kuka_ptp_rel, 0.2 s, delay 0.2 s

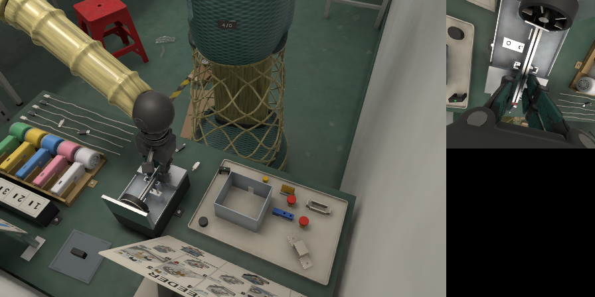R joints 120 30 52 111 106 71 84, 702 -110 109, -4 -17 -98, -25 -95 17, 18. Torso joints 609. Base. Camera 1140 167 815, -59 -13 -79, -17 98 -4

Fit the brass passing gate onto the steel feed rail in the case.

PTP_REL {A1 0.34, A2 -1.75, A3 2.34, A4 0.07, A5 0.10, A6 0.13, A7 -5.65}
GRIP(15.0)
